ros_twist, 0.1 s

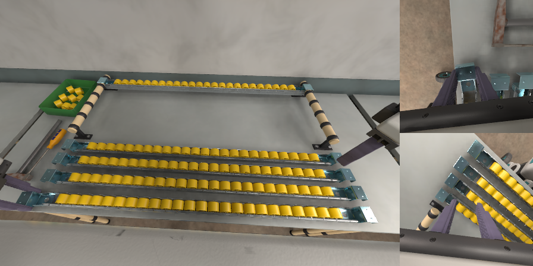R 362 -402 137, 0 1 -100, -50 86 0, 47. L 230 525 22, 0 0 -100, 99 12 0, 40. Base. Head 3 54. Camera 143 4 524, 58 3 -81, 5 -100 0

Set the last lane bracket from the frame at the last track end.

right_twist: {linear: {x: 0.000, y: 0.000, z: 0.000}, angular: {x: 0.00, y: 0.00, z: 0.00}}
right_gripper: {position: 0.047}
left_twist: {linear: {x: 0.028, y: -0.037, z: 0.004}, angular: {x: -0.01, y: 0.01, z: -0.28}}
left_gripper: {position: 0.030}
cmd_vel: {linear: {x: 0.000, y: 0.000}, angular: {z: 0.00}}
head: {pan: 0.00, tilt: 0.00}
